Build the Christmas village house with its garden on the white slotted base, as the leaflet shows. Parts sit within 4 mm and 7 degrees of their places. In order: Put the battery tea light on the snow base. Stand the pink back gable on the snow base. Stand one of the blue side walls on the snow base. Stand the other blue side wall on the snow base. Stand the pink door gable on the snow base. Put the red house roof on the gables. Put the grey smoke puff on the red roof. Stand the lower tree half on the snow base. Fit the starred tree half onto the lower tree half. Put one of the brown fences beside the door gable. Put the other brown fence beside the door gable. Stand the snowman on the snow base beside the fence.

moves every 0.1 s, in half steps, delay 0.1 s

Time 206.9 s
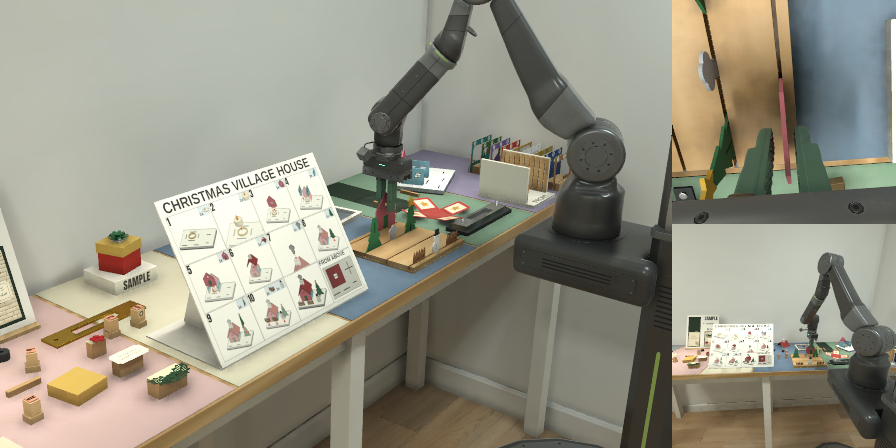C520 R534664732500600500421500561016e576528704

R503498500500500500500
hold
hold
hold
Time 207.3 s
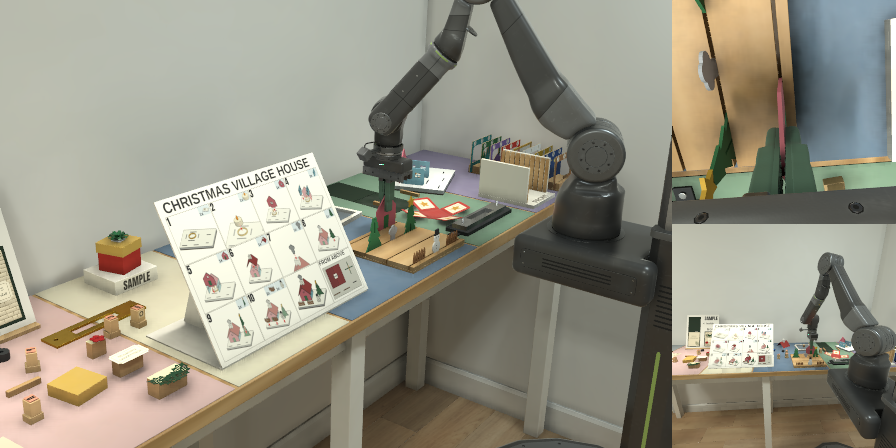C520 R534664732500600500421500561002e576528704

R503480500
R504462501
R506456508502496501500
R510458522502492501500
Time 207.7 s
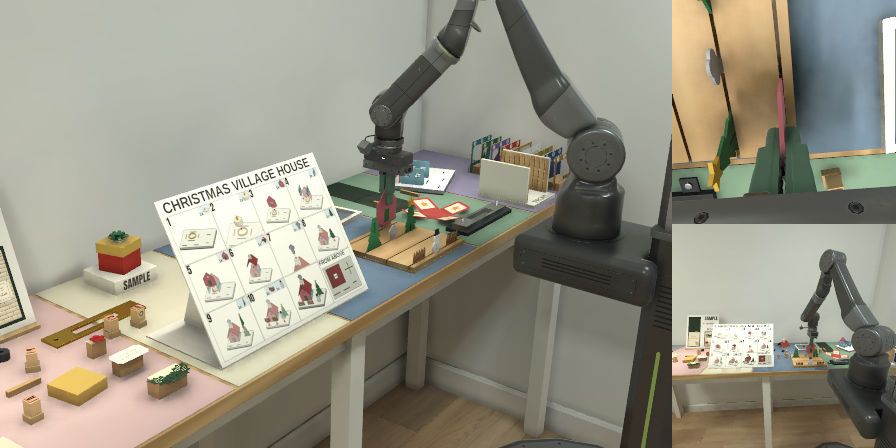C520 R535658733500600501420499560002e580524703

R521458550500490503500
R531460574502488504500
R538468588502490504500
R539476592503492503500
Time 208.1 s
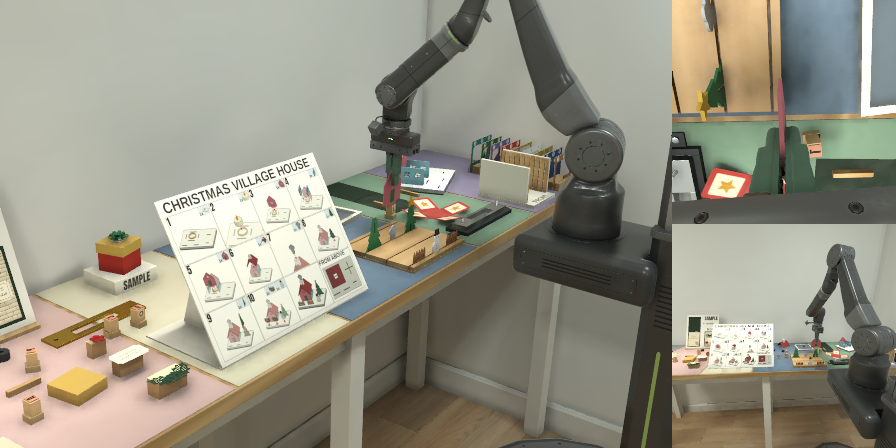C520 R540650747497600501416497553002e588521709

R540484595503492503500
R539490595503492503500
R539494595502492501500
R539494595502492501500
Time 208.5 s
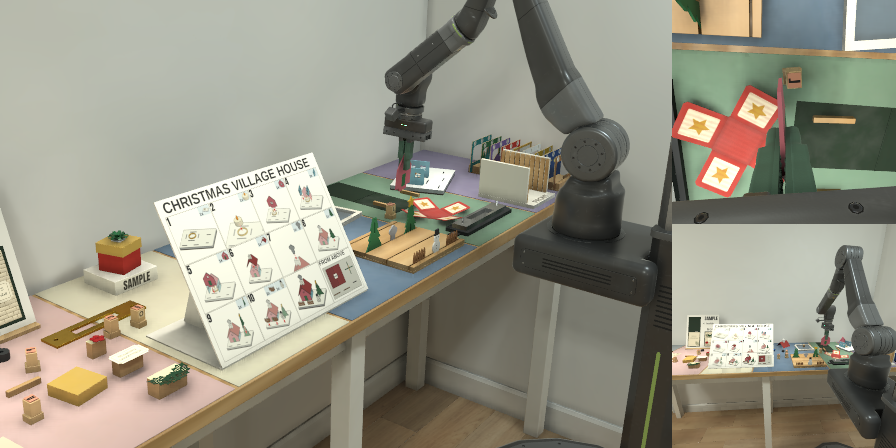C520 R549648769495600502412495548002e593521719

R541496596503492503500
R542496595503492503500
R541496593502494501500
R538496594502494501500
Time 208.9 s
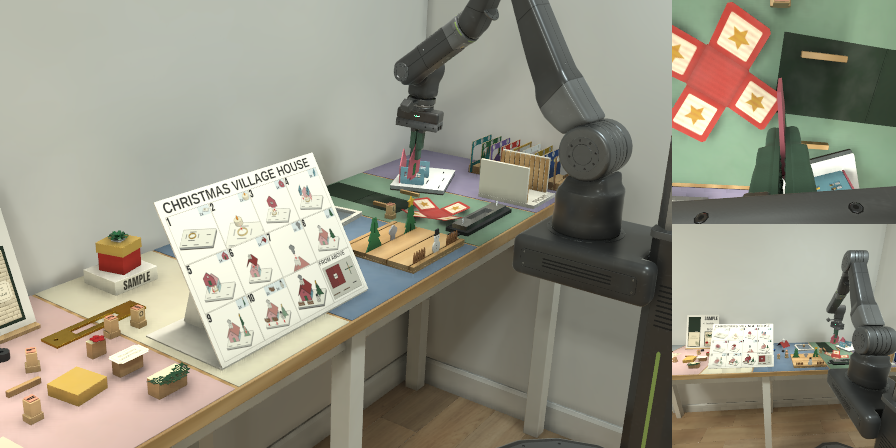C520 R557647790493600502410493543002e596525731

R539494595503492503500
R539494595503492503500
R539496595503492503500
R536498590503490503500
